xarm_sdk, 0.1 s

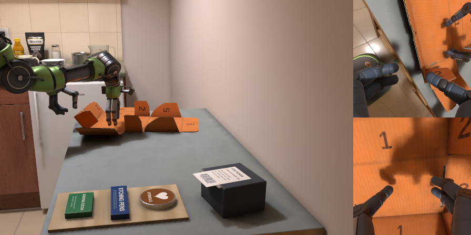R 511 130 34, 0 0 -100, -22 -98 0, 72, tips 0 -45 145, 12 43 147, -12 44 147. L 342 139 71, 47 -3 -88, 75 -52 41, 44, tips 0 31 129, 12 -30 131, -12 -30 131. Base. Camera 523 -1341 444, 15 95 -27, 99 -16 0
right.set_servo_cartesian([511.3, 130.1, 34.2, 179.8, 0.0, -12.6])
right.set_gripper_position(482)
right.move_thumb(0.0, -45.0, 145.5)
right.move_index(11.5, 43.4, 146.6)
right.move_middle(-11.5, 43.7, 147.0)
left.set_servo_cartesian([341.7, 138.6, 70.8, 155.1, -12.8, 60.9])
left.set_gripper_position(297)
left.move_thumb(0.0, 31.2, 129.1)
left.move_index(11.5, -29.8, 130.7)
left.move_middle(-11.5, -30.2, 130.6)
base.move(0.0, 0.0, 0.0)

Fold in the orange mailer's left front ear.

right.set_servo_cartesian([510.5, 129.9, 13.4, 179.9, -0.3, -12.3])
right.set_gripper_position(487)
right.move_thumb(0.0, -44.8, 145.1)
right.move_index(11.5, 44.4, 146.6)
right.move_middle(-11.5, 44.1, 147.0)
left.set_servo_cartesian([341.6, 138.5, 70.6, 155.1, -12.8, 60.9])
left.set_gripper_position(300)
left.move_thumb(0.0, 31.4, 129.2)
left.move_index(11.5, -30.5, 130.5)
left.move_middle(-11.5, -30.3, 130.5)
